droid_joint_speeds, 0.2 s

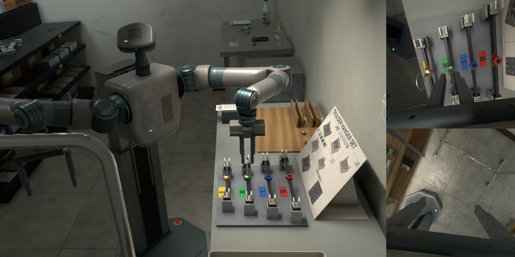R joints 61 124 -44 129 -64 97 -135, 221 -567 283, 0 0 -100, -54 -84 0, 128. L joints 94 26 -84 111 95 -96 -149, 533 69 169, 0 0 -100, 81 59 0, 24. Torso joints 698. Base. Camera 1255 -946 974, -62 63 -47, 74 67 -8

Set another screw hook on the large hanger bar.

[-0.01, 0.00, 0.04, -0.01, 0.02, 0.02, 0.01, 0.00, 0.19, 0.14, 0.02, 0.03, 0.20, -0.04, 0.43, 0.81, -0.010, 0.000, 0.000, 0.00]
